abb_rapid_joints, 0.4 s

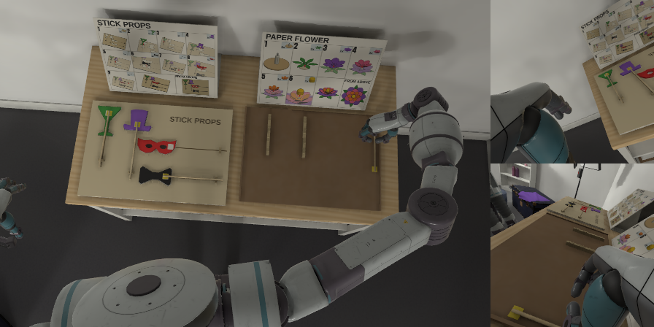R joints 104 74 -112 56 142 -85 -102, 534 -705 61, -24 8 -97, 25 97 2, 1, tips 24 43 133, 27 74 135, 8 55 93. L joints 67 123 -59 144 69 -35 44, 403 465 271, 0 0 -100, -100 0 0, 119, tips 21 14 152, 30 -130 154, 6 -130 154. Torso joints 483. Base. Camera 162 -167 1504, 23 -4 -97, -13 -99 1
T_ROB_R: MoveAbsJ [104.4,74.2,-112.1,56.3,141.8,-85.0,-102.0], vmax, fine, tool0;
T_ROB_R: g_MoveTo 1.0;
T_ROB_R: Set_thumb [24.4,42.7,133.4];
T_ROB_R: Set_index [27.1,73.5,135.4];
T_ROB_R: Set_middle [8.2,54.6,93.1];
T_ROB_L: MoveAbsJ [66.6,123.2,-59.1,143.7,68.9,-34.7,44.2], vmax, fine, tool0;
T_ROB_L: g_MoveTo 119.0;
T_ROB_L: Set_thumb [21.4,13.5,151.9];
T_ROB_L: Set_index [29.9,-129.6,153.6];
T_ROB_L: Set_middle [5.8,-130.1,154.5];
Set_torso [482.9];
Set_base [0.0,0.0,0.0];

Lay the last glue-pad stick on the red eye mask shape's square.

T_ROB_R: MoveAbsJ [100.5,69.6,-113.7,47.6,143.7,-87.6,-108.6], vmax, fine, tool0;
T_ROB_R: g_MoveTo 1.2;
T_ROB_R: Set_thumb [24.3,42.8,133.5];
T_ROB_R: Set_index [27.1,73.7,135.5];
T_ROB_R: Set_middle [7.9,54.8,92.5];
T_ROB_L: MoveAbsJ [66.8,123.5,-59.0,143.8,69.3,-34.5,44.0], vmax, fine, tool0;
Set_torso [481.8];
